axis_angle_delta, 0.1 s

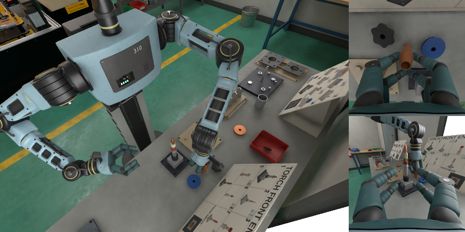R 281 -180 154, 53 85 0, 85 -53 0, 40, tips 19 -28 131, 19 28 131, -19 28 131, -19 -28 131. L 458 12 55, 0 0 -100, 0 -100 0, 18, tips 18 16 129, 19 -18 130, -19 -5 125, -19 5 125. Base. Camera 621 -243 782, -47 39 -79, 70 72 -6

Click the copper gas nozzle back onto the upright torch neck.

right position: 0.0 0.0 0.0; gripper: 4.0; index: 0.0 0.0 0.0; middle: 0.0 0.1 0.0; ring: 0.0 -0.1 0.0
left position: 0.0 0.0 0.1; rotation: -0.68 -0.54 -0.49 0.2; gripper: 0.3; thumb: 0.1 -1.9 -0.8; index: 0.0 3.1 -1.6; middle: 0.0 1.6 -0.8; ring: 0.0 -1.5 -0.9
base: 0.0 0.0 0.0
